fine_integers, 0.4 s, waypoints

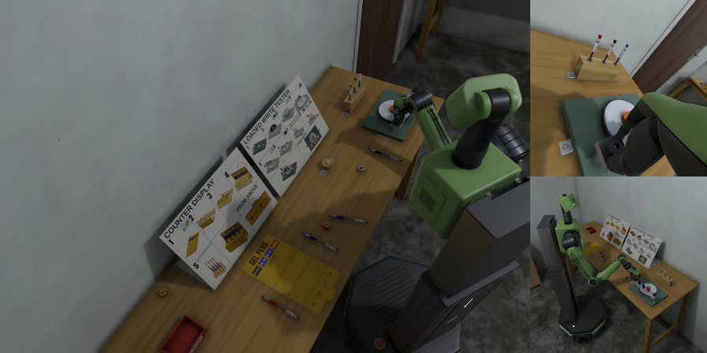R 539 -241 95, 0 1 -100, 94 -33 0, 13, tips 13 28 125, 15 67 125, 7 45 69, -10 42 62. Base. Camera -311 624 1294, 58 -17 -80, -42 -90 -11
53851,-24147,9453,-25599,-18124,-58,1323,1306,2775,12472,1480,6678,12528,652,4520,6898,-992,4238,6185,0,0,0

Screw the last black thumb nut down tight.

53870,-24118,9526,-25603,-18114,-59,1395,32,2892,12465,2796,6619,12520,648,4516,6815,-989,4237,6151,1,0,4
